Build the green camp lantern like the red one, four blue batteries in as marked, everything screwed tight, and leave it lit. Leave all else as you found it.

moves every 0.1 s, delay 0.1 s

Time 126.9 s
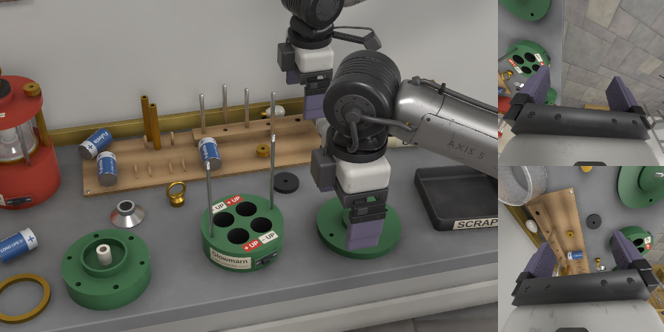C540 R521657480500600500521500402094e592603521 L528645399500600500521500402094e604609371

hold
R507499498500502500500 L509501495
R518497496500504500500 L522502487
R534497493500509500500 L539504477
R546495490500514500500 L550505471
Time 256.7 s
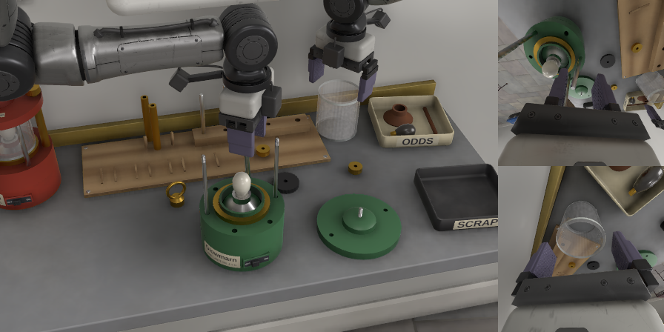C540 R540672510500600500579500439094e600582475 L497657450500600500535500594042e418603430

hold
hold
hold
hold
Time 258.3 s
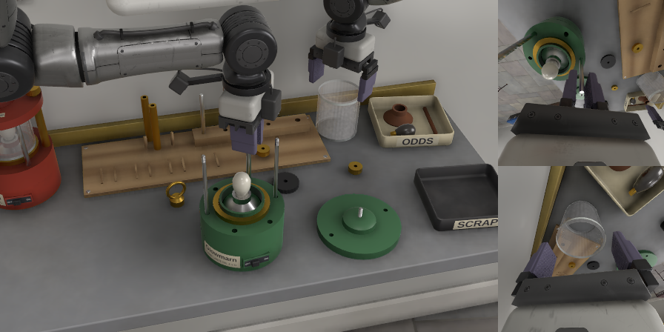C540 R540672510500600500579500439094e600582475 L497657450500600500535500594016e418603430

hold
hold
hold
hold
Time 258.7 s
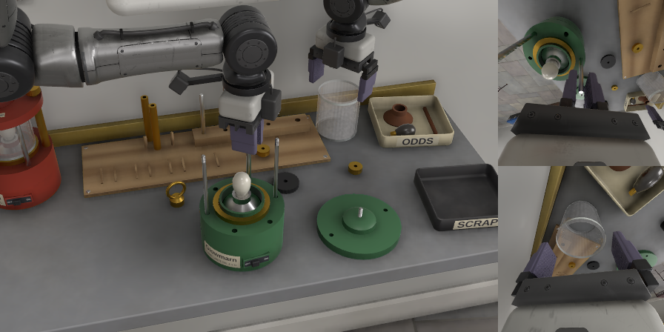C540 R540672510500600500579500439094e600582475 L497657450500600500535500594016e418603430

hold
L500485500
L498471502500500500516
L490465511500499500500
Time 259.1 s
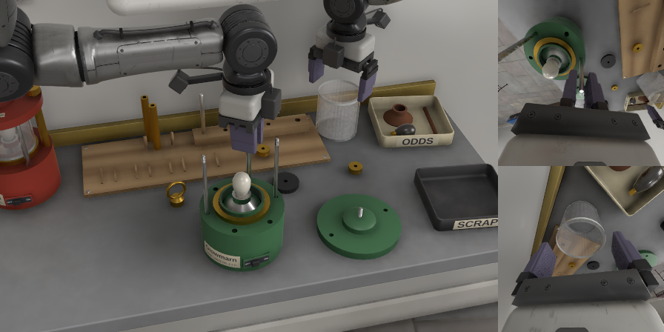C540 R540672510500600500579500439094e600582475 L497653450500600500535500594016e417602431

L480469522
L469485534
L460503543500499500500
L456514547
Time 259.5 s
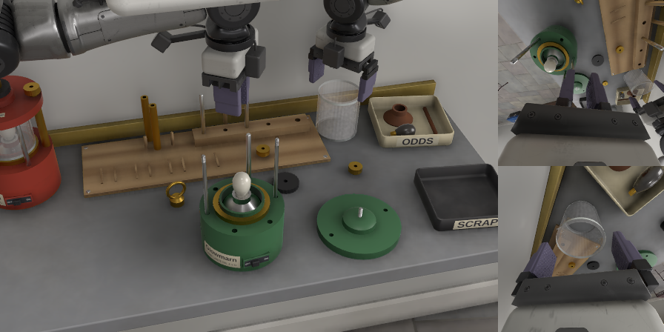C540 R540672510500600500579500439094e600582475 L487644461500600500534500594032e407596436

L456516547500499500500
L456517547500498500500
L457519546
L460526543500499500500
